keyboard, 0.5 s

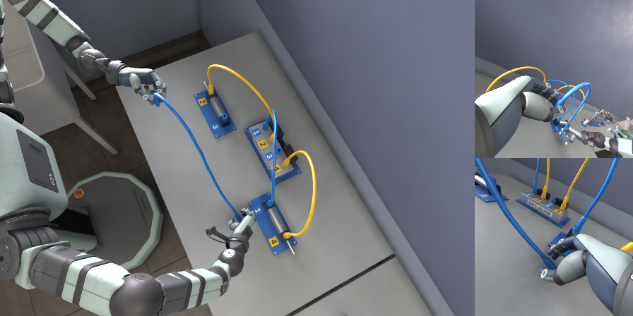R 49 985 124, -26 87 41, 82 -2 56, 29, tips 13 18 104, 20 60 105, 5 61 105, -8 34 56. L -175 695 381, 50 3 -87, -87 1 -50, 8, tips 13 -30 104, 20 -51 105, 5 -50 105, -8 -36 47. Base. Camera 1009, 4 95 31, 100 -5 0

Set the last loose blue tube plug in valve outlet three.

R> i1 q1 j1 x9 thumb 0 4 1 index 0 -6 0 middle 0 -5 1 L> x8
